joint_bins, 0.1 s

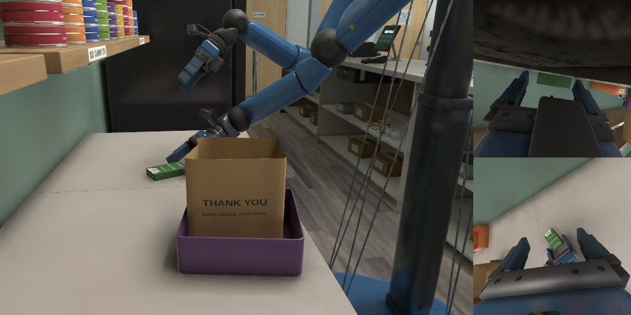R joints -20 23 94 0 -73 -150, 675 1 233, 66 24 -71, -4 -93 -36, 94. L joints -26 37 20 -82 -46 -70, 699 84 19, 79 40 -47, -45 89 0, 90. Torso joints 832. Camera 671 1086 374, -12 -94 -32, -99 13 0

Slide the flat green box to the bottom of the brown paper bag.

128 128 128 128 128 128 255 128 130 125 126 128 131 138 128
